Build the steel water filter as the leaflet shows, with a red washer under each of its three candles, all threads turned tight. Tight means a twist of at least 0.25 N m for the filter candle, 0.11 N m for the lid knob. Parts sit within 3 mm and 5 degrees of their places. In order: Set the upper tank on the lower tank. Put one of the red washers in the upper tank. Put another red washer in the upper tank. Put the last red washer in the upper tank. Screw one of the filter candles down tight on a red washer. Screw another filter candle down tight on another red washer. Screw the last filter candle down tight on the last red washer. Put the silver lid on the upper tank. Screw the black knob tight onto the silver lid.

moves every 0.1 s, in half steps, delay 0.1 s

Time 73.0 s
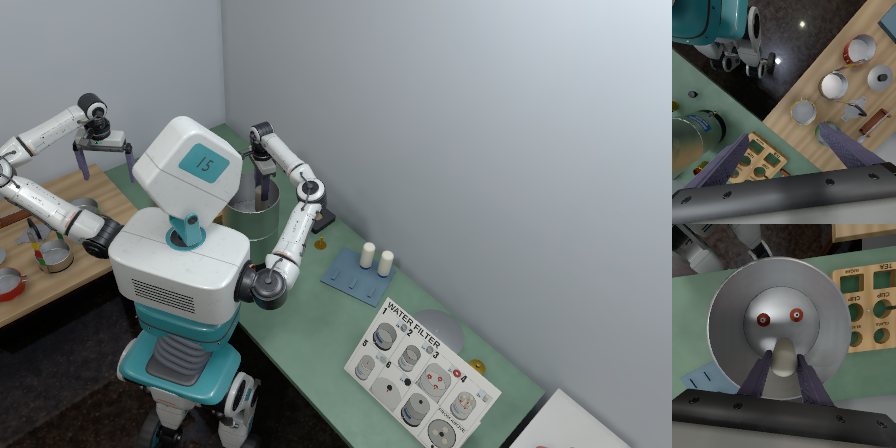C545 R474828598501600500463501593044e515766536 L358797570500600500400500496128e309750517

R503500502503608500500
R502500501503608500500
R502500501503606500500
R503500500503606500500
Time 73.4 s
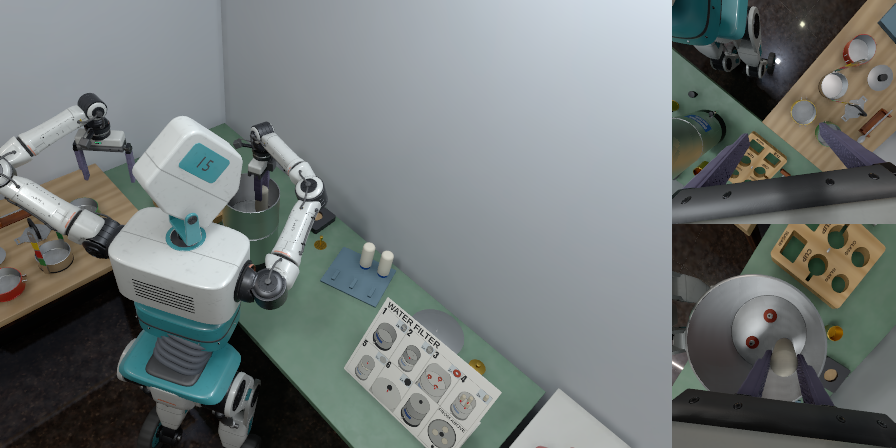C545 R474828598500600499542500591044e515763535 L358797570500600500400500496128e309750517

R503500500504606498500
R500500500504606498500
R500500500501606498500
R500500500501606498500e494482495
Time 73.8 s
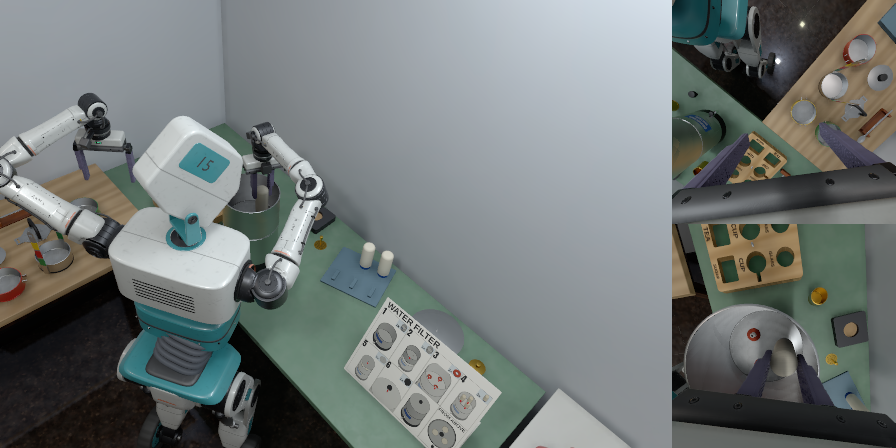C545 R474828598500600500594500533044e515761535 L358797570500600500400500496128e309750517

R498500499501606498500
R498500499502606497500
R498500499501606498500
R497500500501606498500
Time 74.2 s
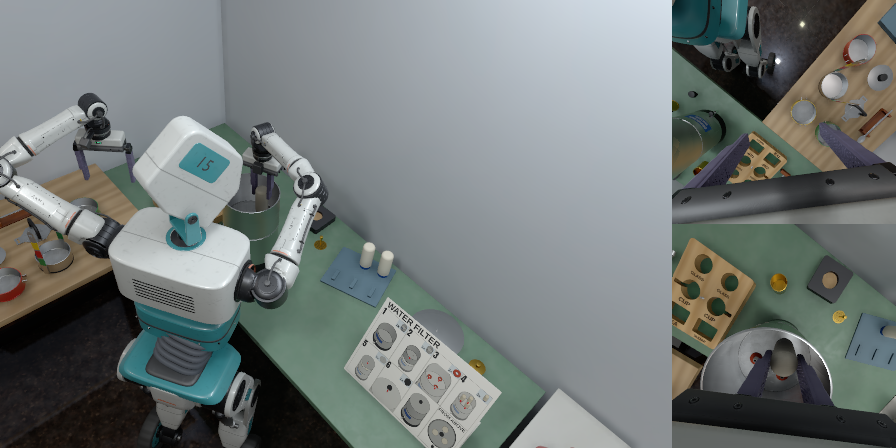C545 R474828598500600500589500455044e514758534 L358797570500600500400500496128e309750517

R497500500501606498500
R497500500501606498500
R497500500500606500500
R497500500500606500500e484482498
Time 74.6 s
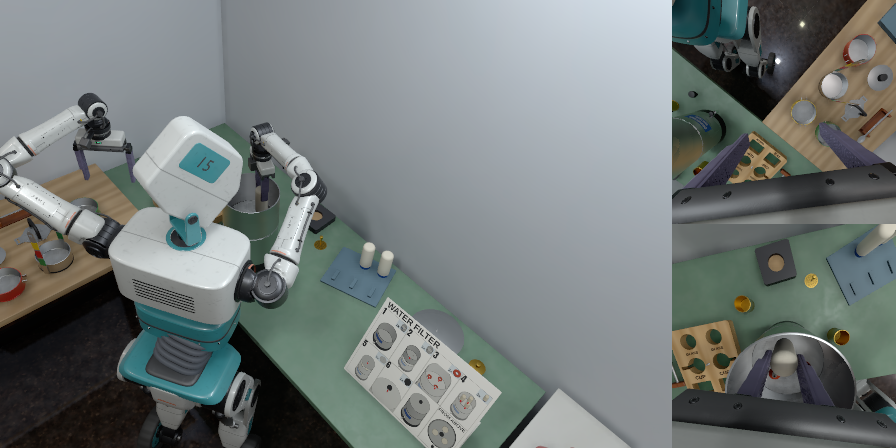C545 R474828598500600500530500405044e512756533 L358797570500600500400500496128e309750517

R496500502500606500500
R498500503500600500512
R499500502500562500500
R499500502500522500500
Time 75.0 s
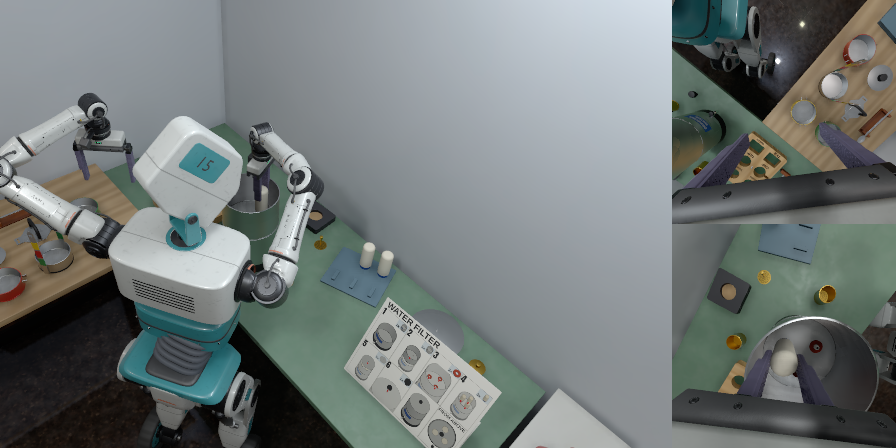C545 R474828598500600500454500411044e510752533 L358797570500600500400500496128e309750517

hold
hold
hold
R500500500500492500500
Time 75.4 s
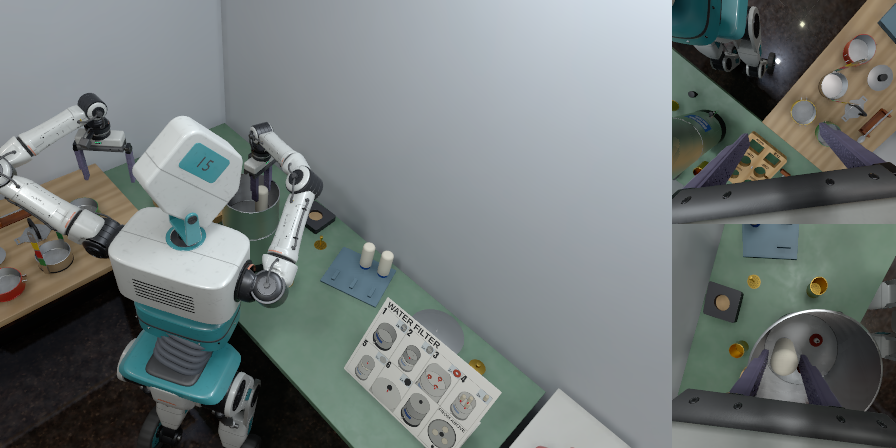C545 R474828598500600500446500416056e509752533 L358797570500600500400500496128e309750517

R500500500500458500500
R500500500500420500500
R501500498500402500500
R501500498500400500500
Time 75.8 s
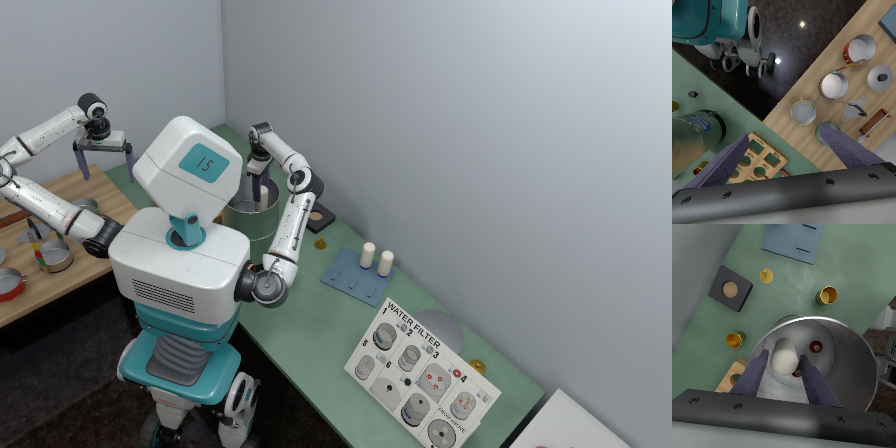C545 R474828598500600500474500403056e510753533 L358797570500600500400500496128e309750517

R501498498500400500500
R500500497498400499500
R501500498498400499500
R500500500500400500500
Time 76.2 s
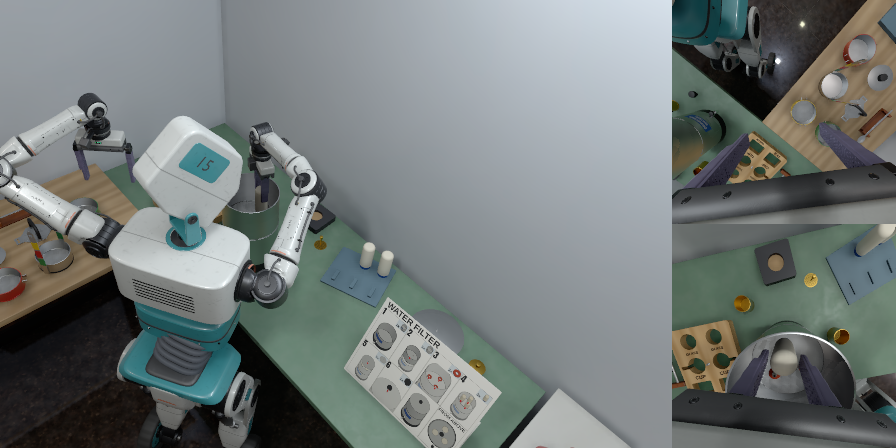C545 R474828598501600500548500412056e512756534 L358797570500600500400500496128e309750517

R502500501500400500500
R501500498500398500500e504504501
R500500500500398500500
R500500500500400500500
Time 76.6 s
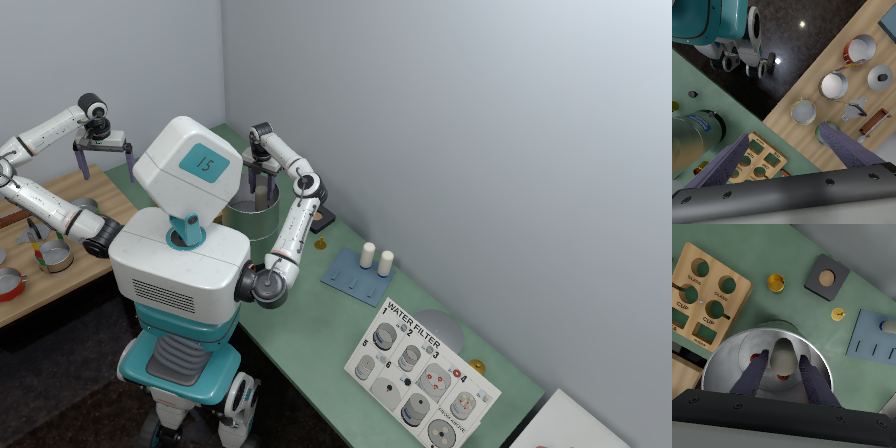C545 R474828598501600500595499469056e514759534 L358797570500600500400500496128e309750517

R502502501500400500500
R502500501500400500500
R500500500500400500500
R500500500500400500500
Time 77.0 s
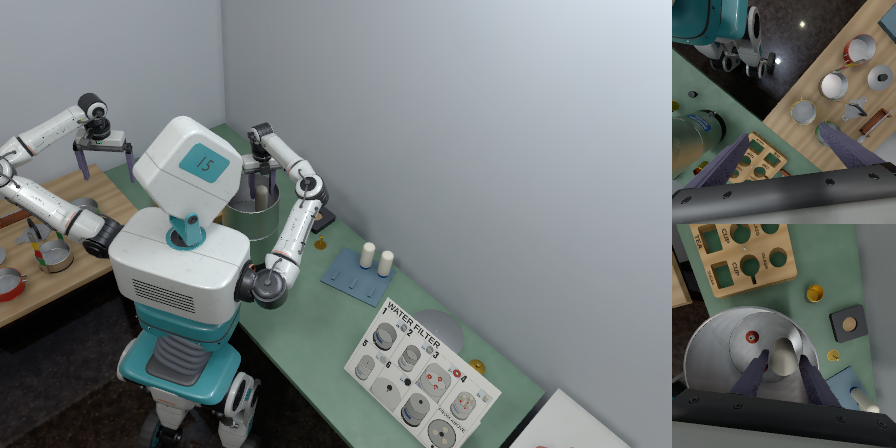C545 R474828598500600501590499543056e515761535 L358797570500600500400500496128e309750517

R500500500498400499500
R502500501498400499500
R499500502500398500500
R499500502500398500500
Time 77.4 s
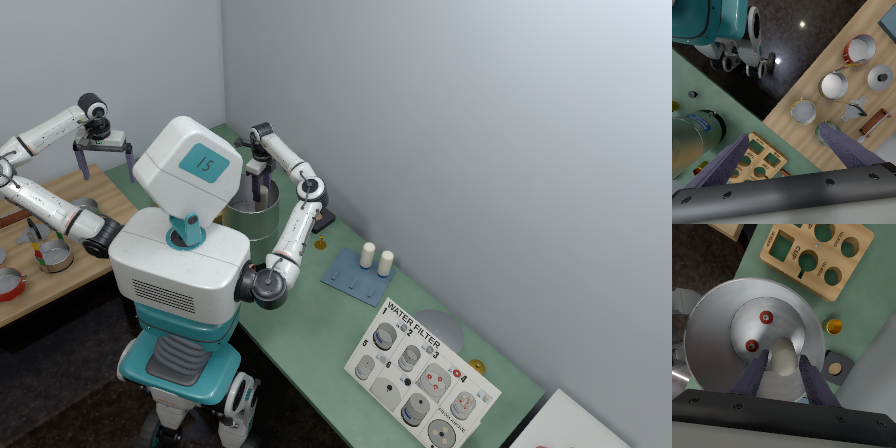C545 R474828598501600500536499593056e516764535 L358797570500600500400500496128e309750517

R500502500500400500500
R499500502500400500500e499502502
R497500500498400499500
R497498500500406500500
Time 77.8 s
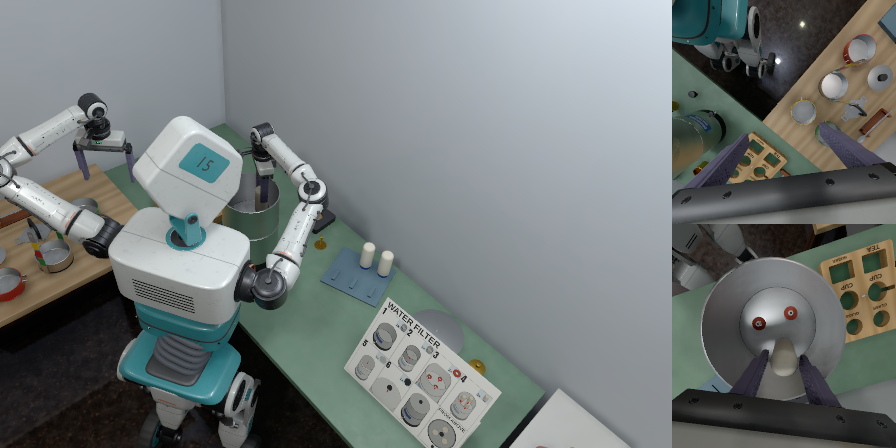C545 R474828598500600501461499592056e516766536 L358797570500600500400500496128e309750517

R498500499500440500500
hold
hold
R500502500500500500481
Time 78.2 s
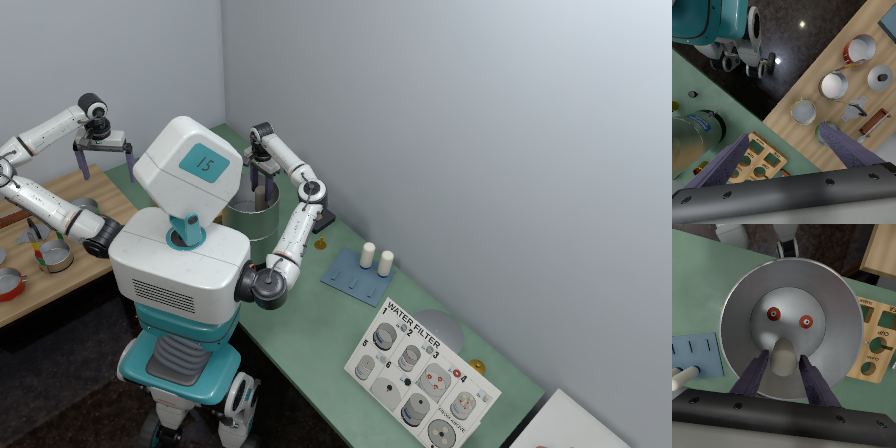C545 R474828598500600501425500566056e516766536 L358797570500600500400500496128e309750517

hold
hold
hold
hold
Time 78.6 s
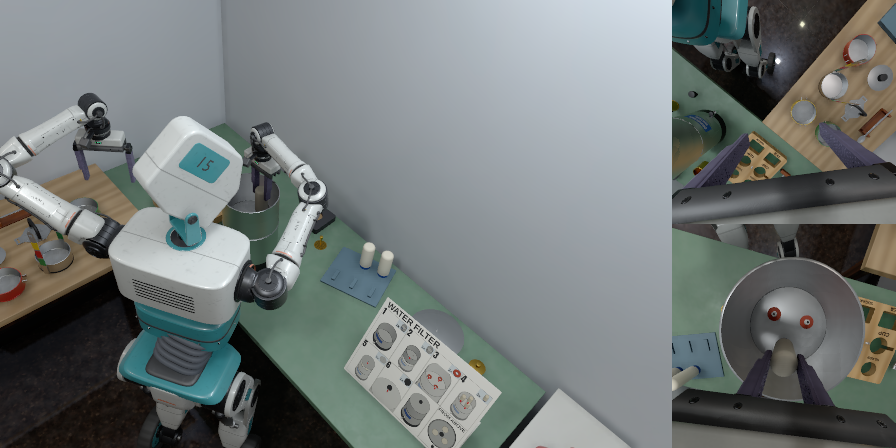C545 R474828598500600500424500565044e516766536 L358797570500600500400500496128e309750517

hold
R499500502500544500492
R499500502500586500500
R499500502500600500500
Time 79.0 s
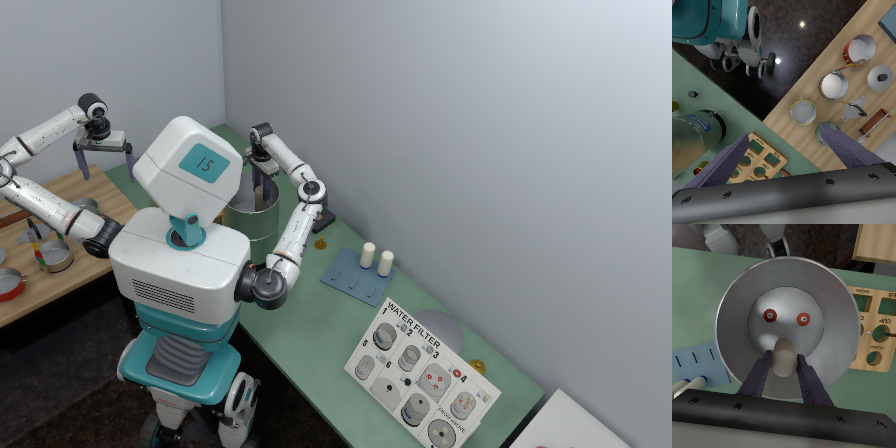C545 R474828598500600500441500581044e516766536 L358797570500600500400500496128e309750517

R499500502500600500500
R500500500500600500500
R500500500502600501500
R499500502502600501500e498486496
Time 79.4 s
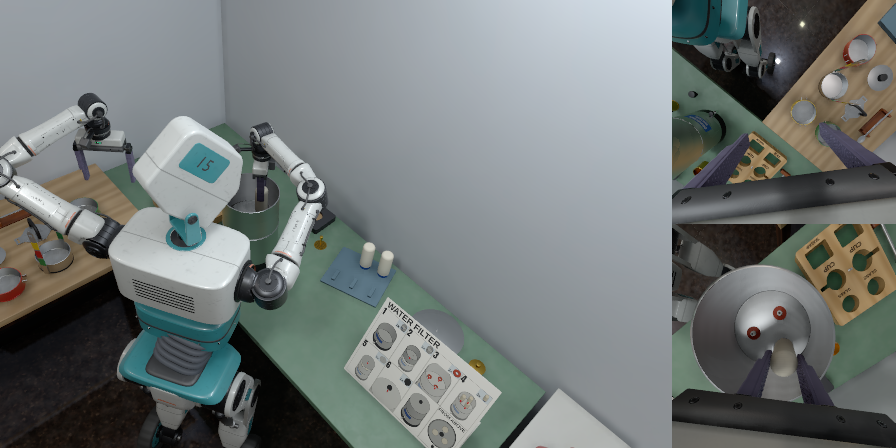C545 R474828598500600500512500599044e516765536 L358797570500600500400500496128e309750517

R499500502502602501500
R499500502502602501500
R499500502503600500500
R500500500503600500500
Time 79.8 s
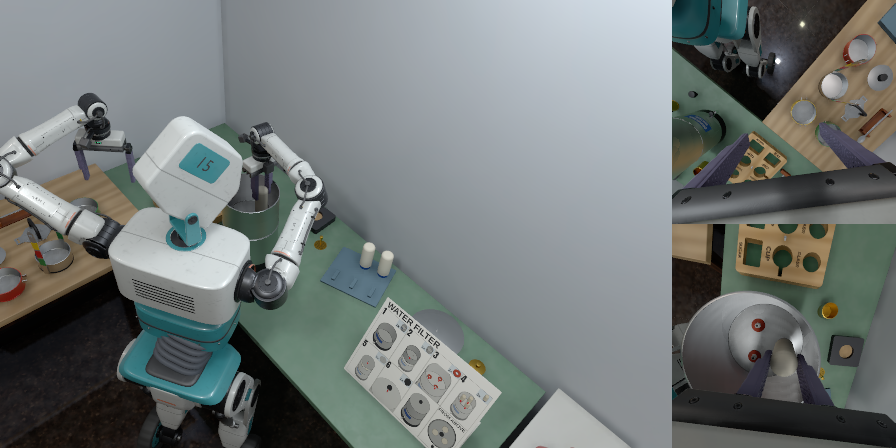C545 R474828598500600500577500563044e515763535 L358797570500600500400500496128e309750517

R500500500503602500500
R500500500503600500500
R499500502503600500500
R499500502501600498500e490482497
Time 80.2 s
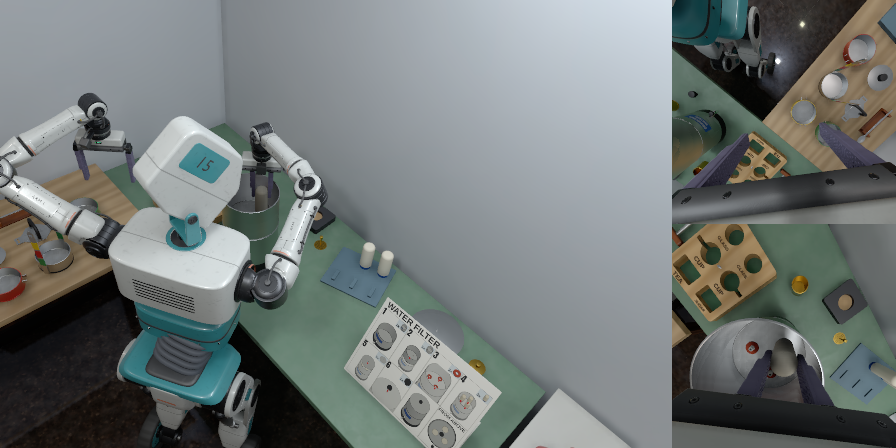C545 R474828598500600500600500493044e514761535 L358797570500600500400500496128e309750517

R500500500501602498500
R500500500501602498500
R500500500501600498500
R500500500501600498500
